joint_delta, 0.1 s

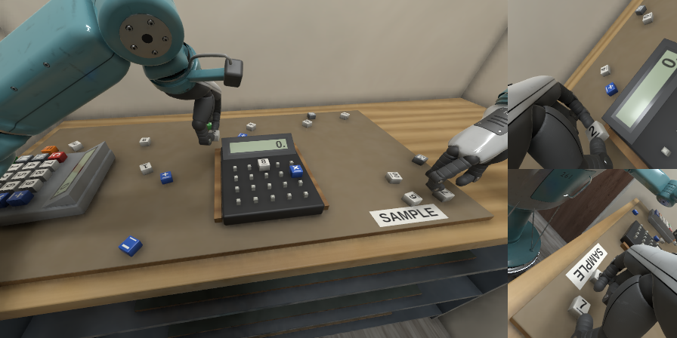R joints 127 67 -91 89 133 -97 -76, 507 -332 893, 0 0 -100, -27 96 0, 21, tips 17 22 107, 17 72 108, 6 44 74. L joints 115 25 -64 104 64 -103 64, 596 80 940, 0 0 -100, -100 9 0, 8, tips 18 -30 107, 18 -61 108, 7 -45 63. Torso joints 85. Base. Head 0 40. Camera 264 0 1141, 77 0 -64, 0 -100 0

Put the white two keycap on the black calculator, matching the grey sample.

R521500472500508507494501t500500500i500501500m500500499 L581442415525555483672492t500498499i501505498m500500500 E500500
